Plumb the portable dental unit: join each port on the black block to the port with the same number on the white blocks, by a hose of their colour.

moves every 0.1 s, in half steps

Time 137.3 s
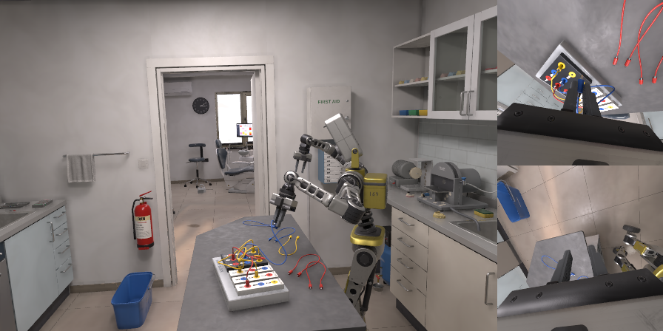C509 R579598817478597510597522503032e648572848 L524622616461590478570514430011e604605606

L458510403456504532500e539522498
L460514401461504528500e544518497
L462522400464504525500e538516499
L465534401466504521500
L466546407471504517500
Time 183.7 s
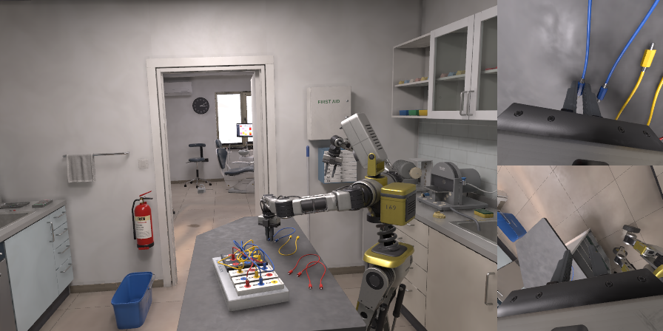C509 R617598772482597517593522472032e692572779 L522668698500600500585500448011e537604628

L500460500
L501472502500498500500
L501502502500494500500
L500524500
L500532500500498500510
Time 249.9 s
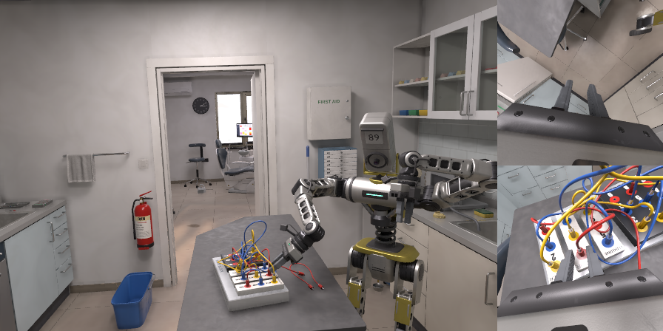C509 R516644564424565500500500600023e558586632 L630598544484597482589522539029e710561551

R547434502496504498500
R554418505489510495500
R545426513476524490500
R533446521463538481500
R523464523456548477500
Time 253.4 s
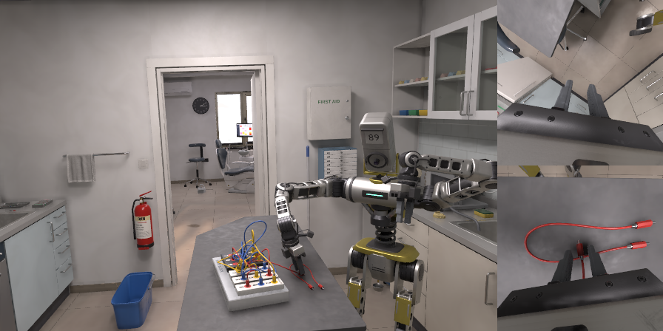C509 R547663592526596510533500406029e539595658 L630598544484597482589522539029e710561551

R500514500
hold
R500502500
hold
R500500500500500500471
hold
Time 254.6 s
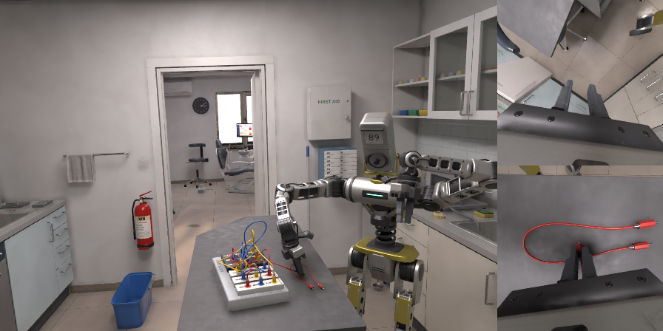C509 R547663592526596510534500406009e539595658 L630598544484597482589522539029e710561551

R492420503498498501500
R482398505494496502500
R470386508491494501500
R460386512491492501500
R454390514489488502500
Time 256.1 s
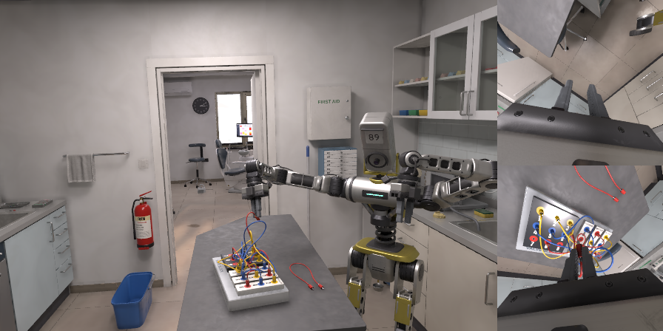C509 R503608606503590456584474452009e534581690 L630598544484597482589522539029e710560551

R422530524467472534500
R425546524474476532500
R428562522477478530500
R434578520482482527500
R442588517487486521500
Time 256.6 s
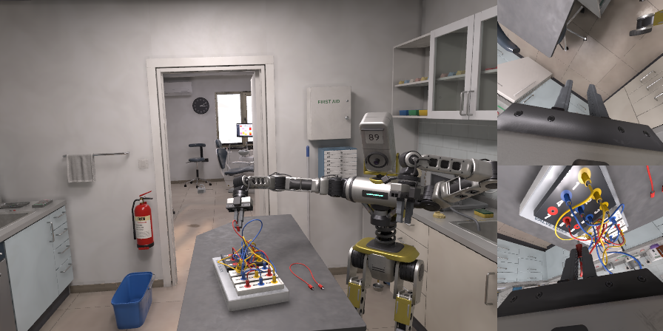C509 R483622612491575435597492477009e534592702 L630598544484597482589522539029e710561551

R456584513491490516500
R472574509493494512500
R484558506496496508500
R492540503
R500520500
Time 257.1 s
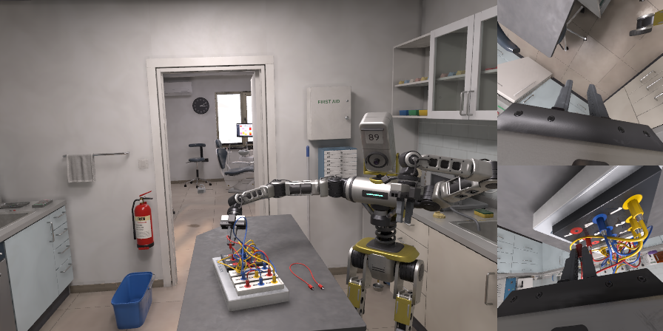C509 R475641615488571430599500483009e535600703 L630598544484597482589522539029e710561551

hold
R500500500
hold
hold
hold
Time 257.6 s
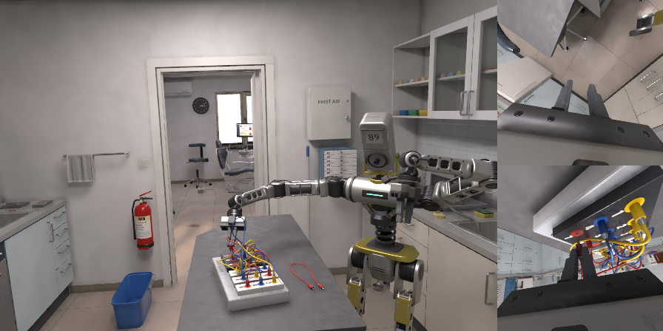C509 R475641615488571430599500483009e535600702 L630598544484597482589522539029e710560551

hold
R500500500489500502500
R500502500481500503500
R498510501485500503500
R498516501
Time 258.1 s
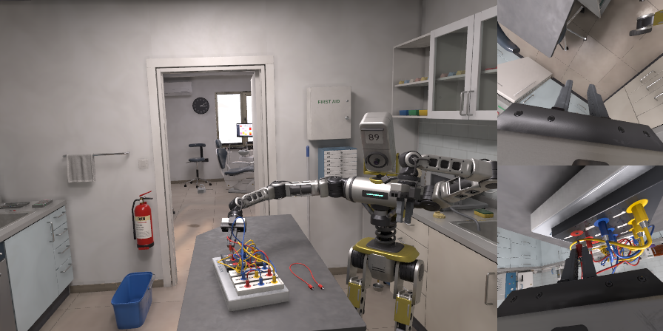C509 R475642615487564424599500483009e535602705 L630598545484597482589522539029e710560551

R500516500
R500514500
R500512500
R500512500502500499500
R500514500
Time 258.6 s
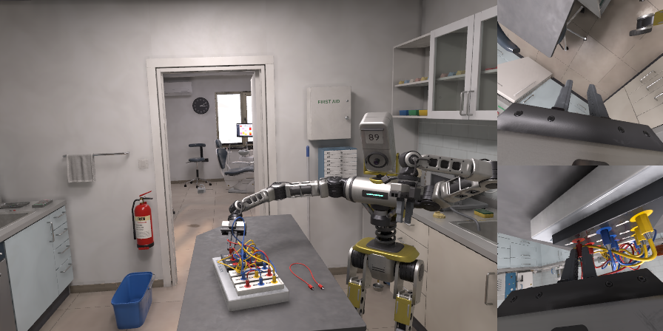C509 R475646615487564424599500483009e535604705 L630598544484597482589522539029e710560551

R500518500504500499500
hold
hold
hold
R498526501504500499500
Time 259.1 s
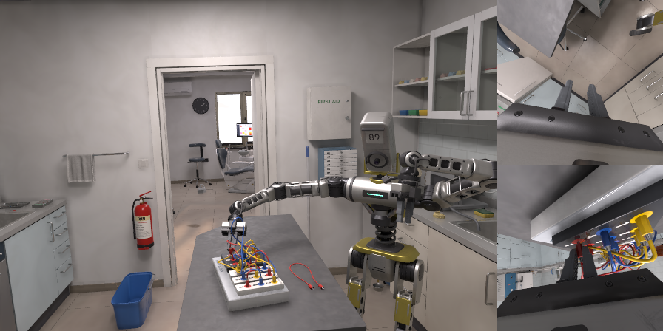C509 R475646615487564424599500483010e535604705 L631598544484597482589522539029e710560551

R498536501506500498500
R499542503
R499546503509500499500
R499544503504500499500
R501548504503500498500
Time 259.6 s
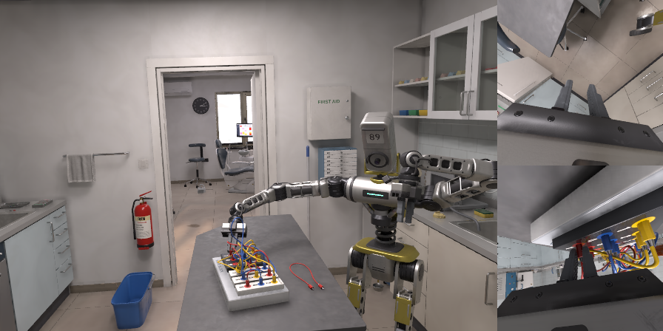C509 R475648615486562423598501483011e536605705 L631598545483597482589523539029e710560551

R499550503517500496500
R500548500527500494500
R500548500521498495500
R499548503508498497500
hold
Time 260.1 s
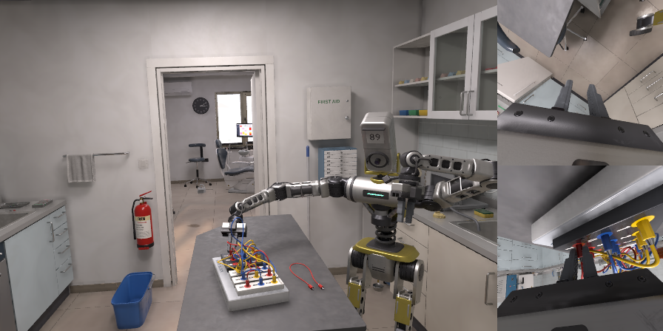C509 R475648615486565425598500482011e535604704 L631598545483597482589523539029e710561551

R499548503508500497500
hold
hold
R500534500508498497500
R500518500504498499500
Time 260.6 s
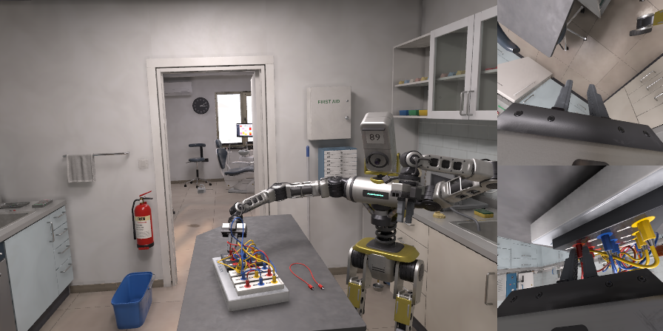C509 R475648615486563424598500483011e535605704 L631598545483597482589523539029e710561551

R499506498502500499500
R499496498500500500500e498488501
R499492498498500501500e498490501
hold
hold
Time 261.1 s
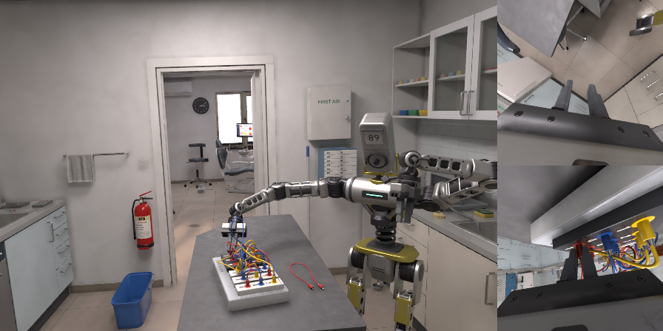C509 R475648615487564424599500483010e535603705 L630598544484597482589522539029e710561551

hold
R499492498497500499513
hold
hold
hold
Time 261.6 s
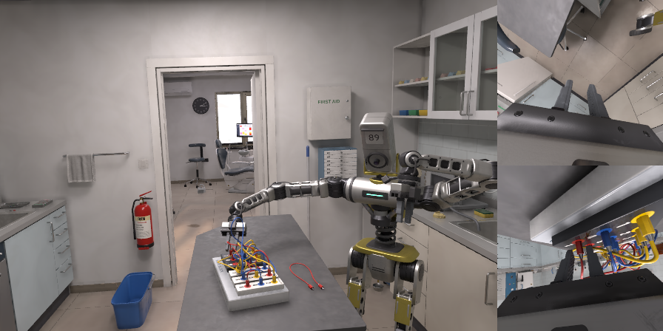C509 R475646615487563423599499483023e535603705 L630598544484597482589522539029e710561551

R501502504
R503486515
R507466529
R511436541
R518412541
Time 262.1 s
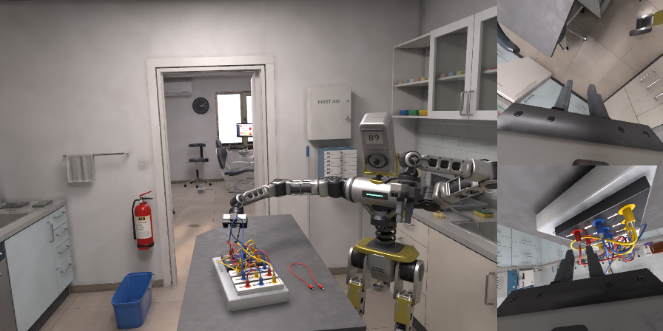C509 R477636622487563423598500483023e537600711 L630598544484597482589522539029e710561551

R538404513500496500500
R556404479500494500500
R566412455500492500500
R573424444500490500503
R582440435500486500500
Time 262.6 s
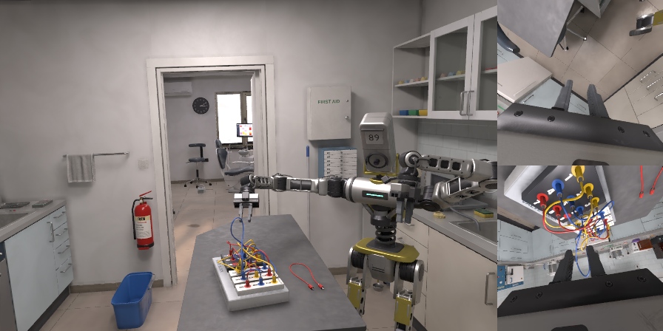C509 R494612613492563422599500490026e538595714 L630598544484597482589522539029e710561551

R588456431497482499500
R592472426497480499500e490486468
R594486425497480499500
R594498425497478499500
R592512426496478498503
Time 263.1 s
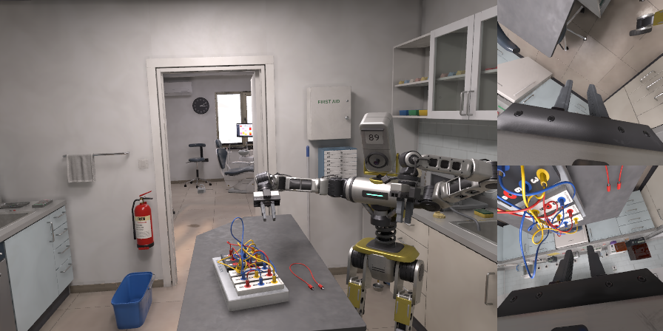C509 R520607592507561421600500509027e535592704 L630598544484597482589522539029e710561551

R590530430496480498500
R586548435497482499500
R576568441496484501500e495516460
R566582448496488501500
R556596455497490499500
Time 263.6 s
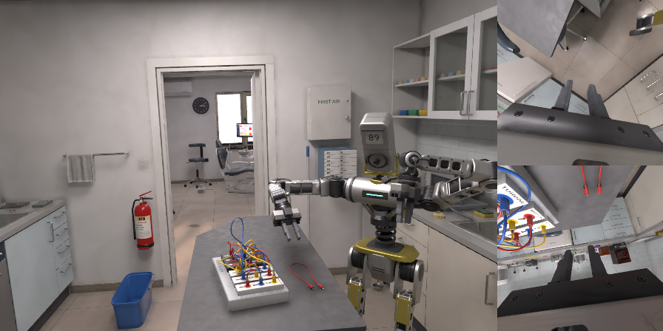C509 R541625575519559421597500524029e533596692 L630598544484597482589522539029e710561551

R549604462499492498500
R543606467497494499500
R538602470497494499500
R530592477
R523576484500498500500
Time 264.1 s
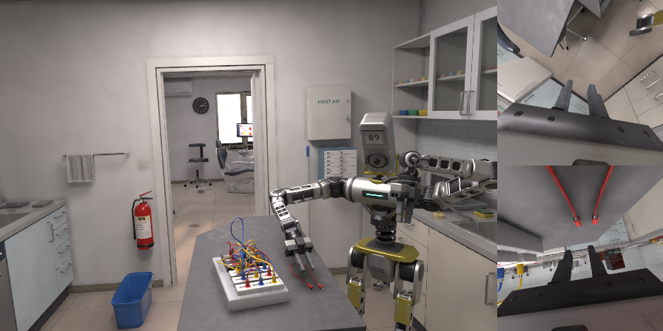C509 R552652567524557422596499529029e534608682 L630598544484597482589522539029e710561551

R513556491
R506538494
R502520496
R500506500500498500500
hold
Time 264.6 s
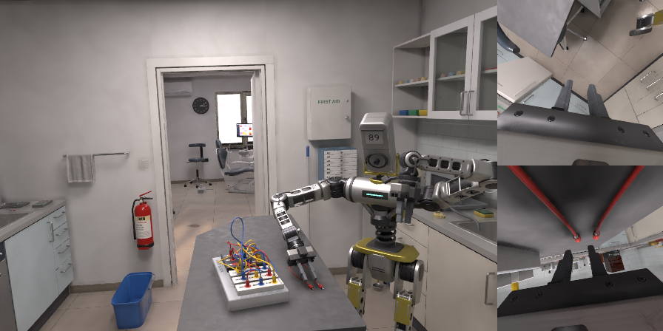C509 R553659566525557422595500530029e535613679 L630598544484597482589522539029e710561551

hold
R498510501
R498520501e502506499
R500526500e502508496
R500526500500498500500e503508493
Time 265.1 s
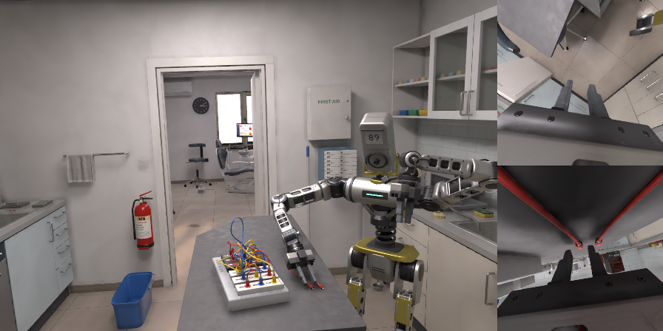C509 R553664566525557422595500530029e535614679 L630598544484597482589522539029e710561551

R500520500e503510498
R500512500
hold
R500502500
R500502500500500500470
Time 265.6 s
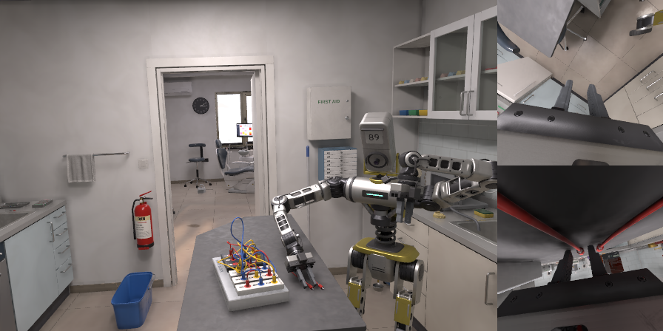C509 R553666566525557422595500531029e536616679 L630598544484597482589522539029e710561551

hold
hold
hold
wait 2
R502478499
R500448500
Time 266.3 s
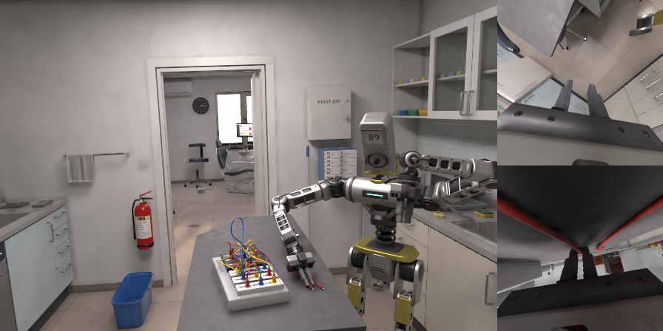C509 R553664566526557422595499531010e536615679 L630598544484597482589522539029e710561551

R493412500499500503500
R487388502502498506500
R481376503501498509500
R476376504501498509500
R473376503502496511500
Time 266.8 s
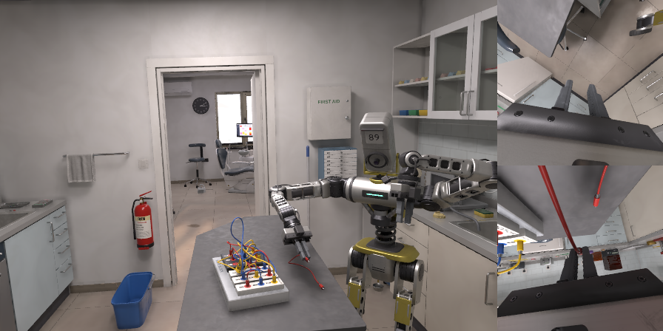C509 R549635567523559423595505532010e533601682 L630598544484597482589522539029e710561551

R471376503502496513500e501442497
R469380504502494518500e502442489
R465388505504492524500e505442487
R460402505507488536500e508444480
R455418509510486547500
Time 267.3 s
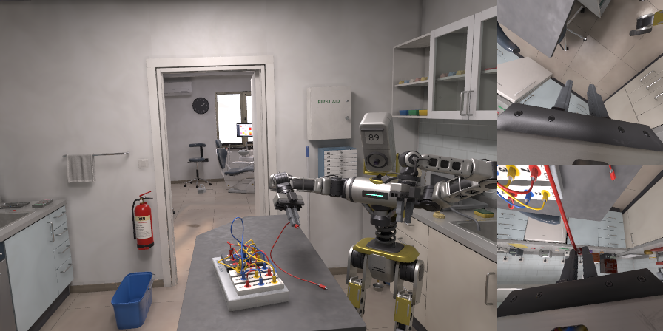C509 R539603569515566427589524540010e534585678 L630598544484597482589522539029e710561551

R452438508515482555500
R450456507523478559500
R451476506527476561500
R452488508531474561500
R451500509536472560500
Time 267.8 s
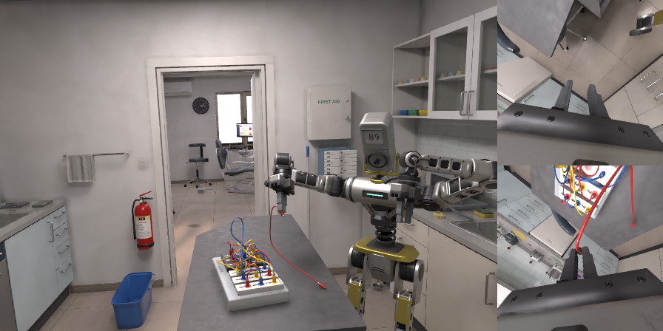C509 R526592571487582444555553565010e539573669 L630598544484597482589522539029e710561551

R452508508541470557500
R452520508542470551500
R450530507544470547500
R448548509544470540500
R451566509542472534500
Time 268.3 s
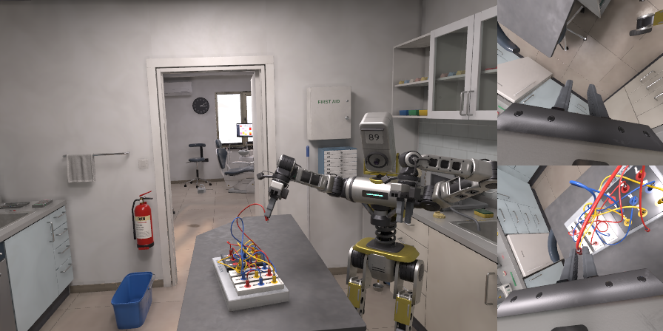C509 R512599573459587471508535593010e544570658 L630598544484597482589522539029e710561551

R455586509535476527500
R458598506529480521500
R463608506526484517500
R468610507522488512500e498538482
R476600504517490508500
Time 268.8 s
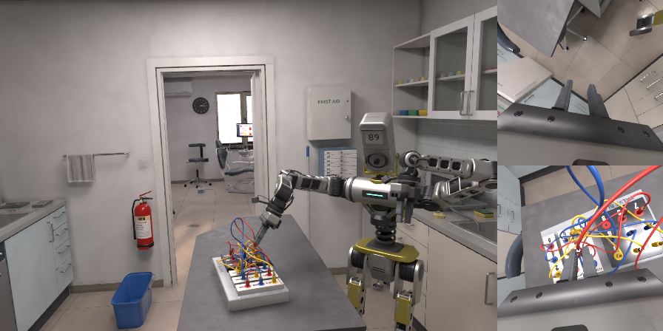C509 R501626575446583487487506599010e543579653 L630598544484597482589522539029e710561551

R482584502512492507500
R491564504
R497544502503498501500
R498522501
hold
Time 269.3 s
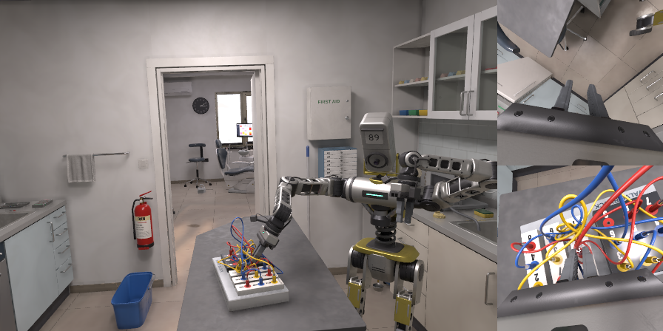C509 R498642576444582490482500598010e543586651 L630598544484597482589522539029e710561551

hold
hold
hold
hold
hold
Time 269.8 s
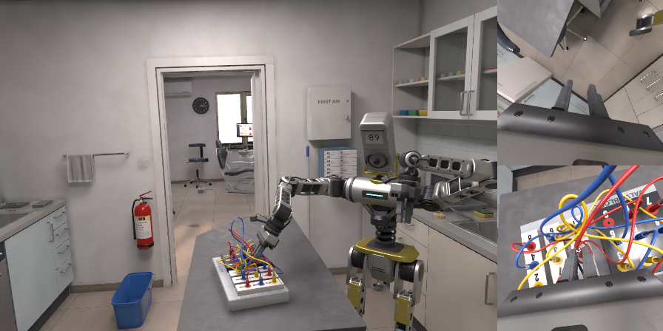C509 R498642576444583490482500598010e543586651 L630598544484597482589522539029e710561551

R497508499
R497516499
R498518501
R500516500
R500514500
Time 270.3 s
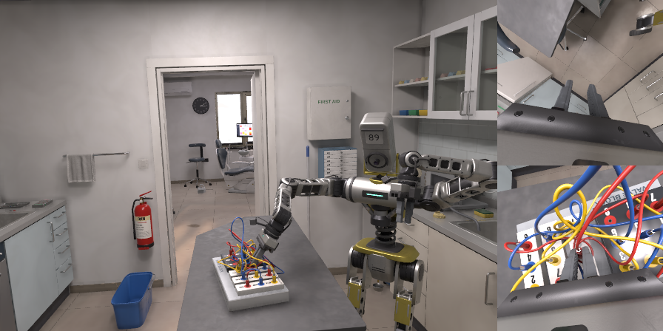C509 R498645576444583490483500598011e542588651 L630598544484597482589522539029e710561551

R500514500
R500516500501500497500
R500518500
R500518500
hold
hold
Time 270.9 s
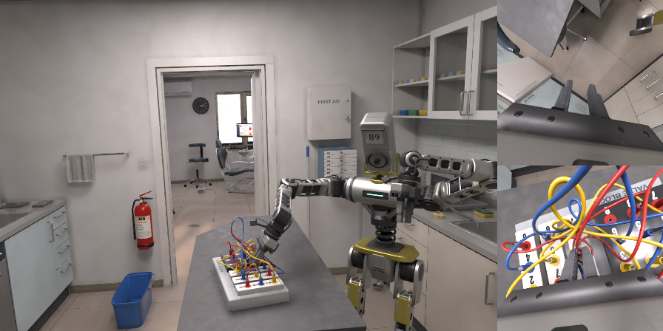C509 R498646576444582490483500599011e543588651 L631598545484597482589522539029e710561551

R500524500501500494500
R500528500
R502530499
hold
hold
R502532499
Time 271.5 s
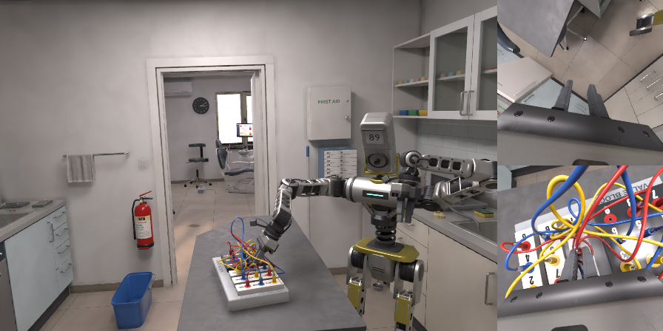C509 R498646576444583490483501599011e543589651 L631598545483597482589523539029e710561551

R502536499
R502544499
R502550499
R504554499502498496500
R504558499502498496500
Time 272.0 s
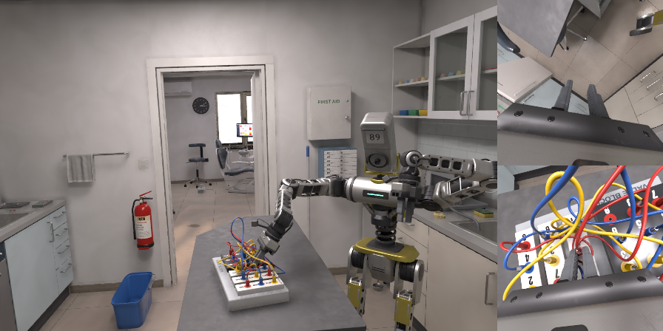C509 R498648576442581489483501599010e543589651 L631598545483597481589523539029e710561551

R502558499504498485500
R499550498507498474500
R502550499505498482500
R502550499502498496500
hold
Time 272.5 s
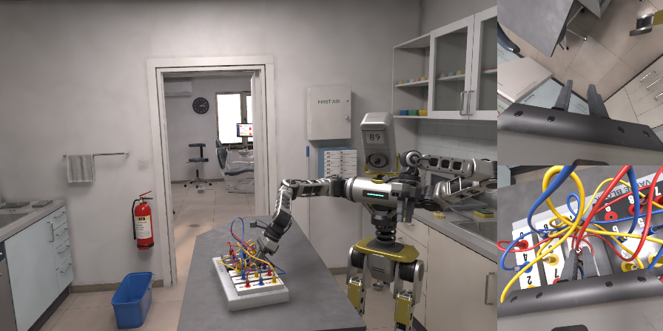C509 R498648576445583490483500599011e543590650 L631598545483597481589523539029e710561551

hold
R499550498504500488500
R499552498503500483500
R499552498504498481500
R499552498502498482500
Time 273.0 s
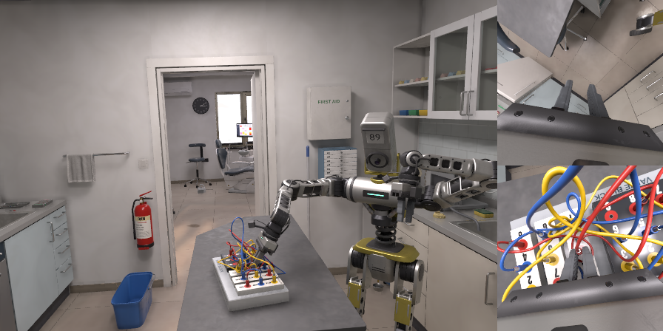C509 R498648576449586491483500599011e543590649 L631598545483597481589523539029e710561551

R499552498503498486500
hold
R497552499499500498500
R500552500494500506500
R502552499497498507500
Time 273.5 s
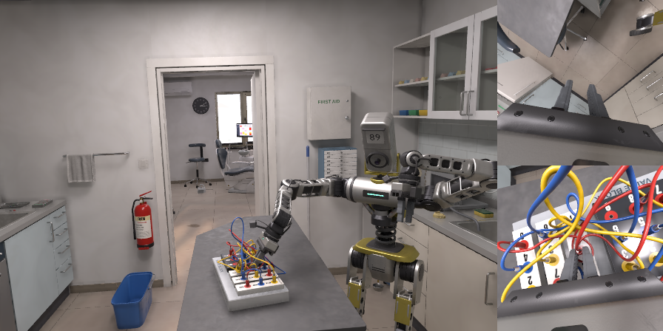C509 R498648576444582489484502599011e543590650 L631598545483597481589523539029e710561551

R502552499502498503500
R502552499508498494500
R501552497510498486500
R502552499506498484500
R502550499501498487500
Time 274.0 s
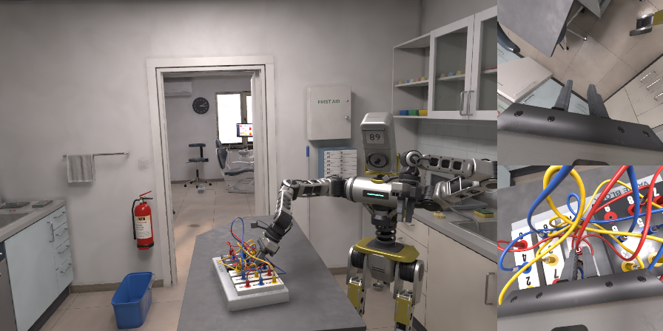C509 R498648576444582491484500599010e543590649 L631598545483597481589523539029e710561551

hold
R502550499502498489500
hold
hold
R499536498500498493500
R499520498501498497500
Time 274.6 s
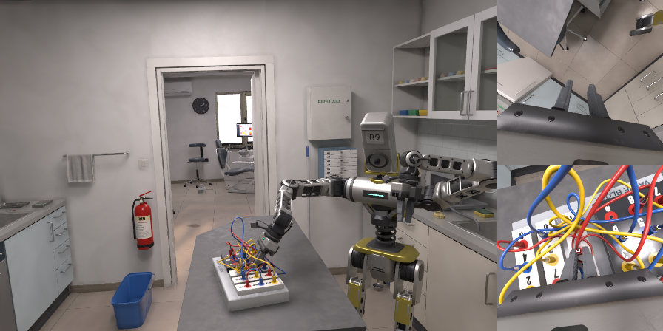C509 R498648576444582490483500599010e543590650 L631598545483597482589523539029e710561551

R496506498
R496496498500500500500
R496494498499500503500
hold
hold
R496492498499500503513
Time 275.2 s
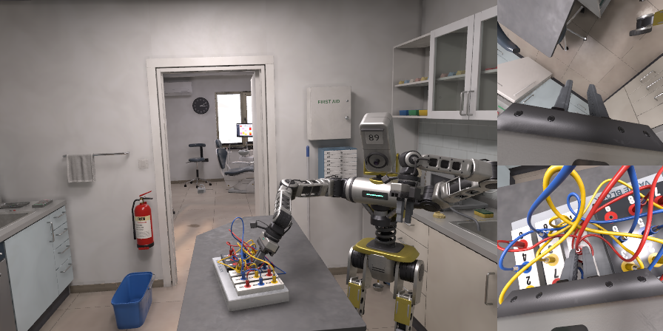C509 R498648576445583491483499599010e543589651 L630598544484597482589522539029e710561551

hold
hold
hold
R507490500
R518470502
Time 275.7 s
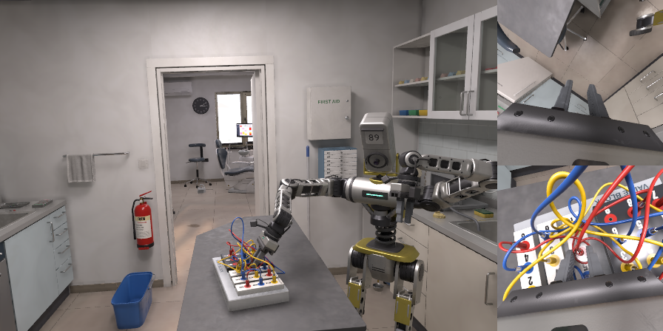C509 R498646576444582491483499599023e543588651 L630598544484597482589522539029e710561551

R529440507
R538410510501498497500
R542404530504496488500
R539422558510490476500
R535450580514486464504
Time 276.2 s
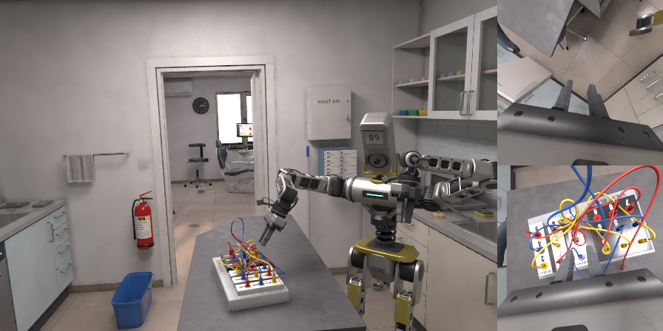C509 R508625583452587491479498598023e541577660 L630598544484597482589522539029e710561551

R534478590516482456500
R533510591515480454500
R531546585513482458500e480522567
R528580573510486464503e481536558
R521604556507490474500e484546544
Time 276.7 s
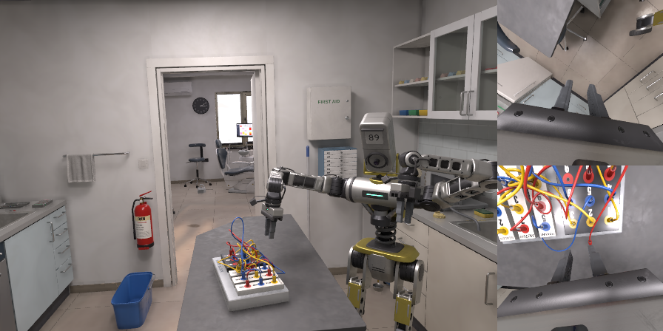C509 R517631606489599497462498593030e535580679 L630598544484597482589522539029e710561551

R512608540505492482500e490542531
R509598528503494491500e492540517
R507576517501498494500e495532511
R504554509501500497500
R502532503
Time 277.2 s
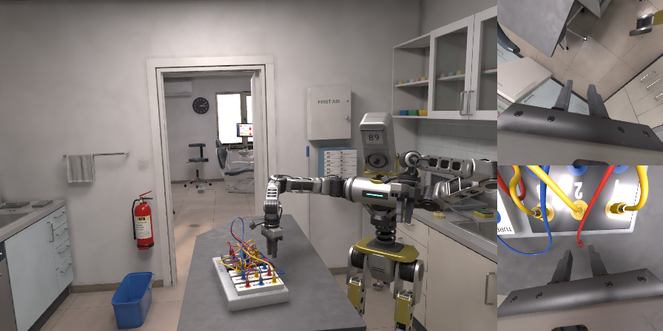C509 R520655613498600499458500591030e533590684 L630598544484597482589522539029e710561551

R501514502
R500502500
hold
hold
R500508500498496504500
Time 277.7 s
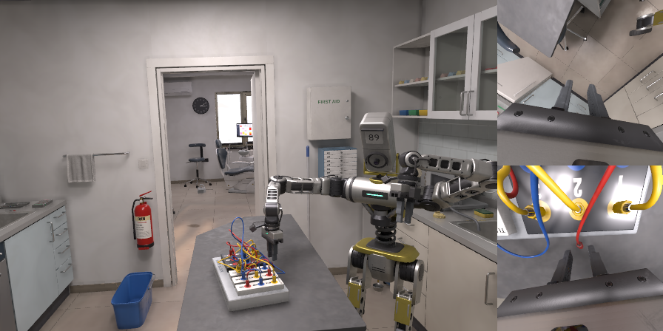C509 R520656613498600499458500591030e533590684 L630598544484597482589522539029e710561551

R500518500497492507500
R498524501496494505500
R498522501498496504500
R500518500
R500510500
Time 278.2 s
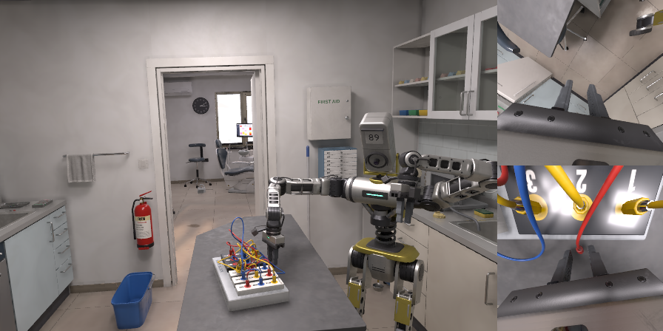C509 R520662613494600497454500589030e533592685 L630598544484597482589522539029e710561551

R500504500
R500502500
R500502500500500500469
R500500500
hold
hold
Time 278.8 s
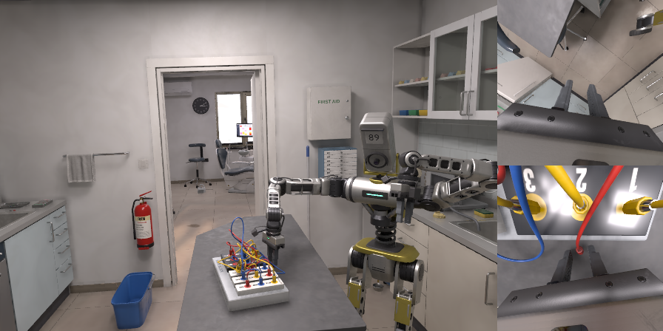C509 R520662613494600497454500589030e533592685 L630598544484597482589522539029e710561551

hold
hold
hold
hold
R500478500
R499450498
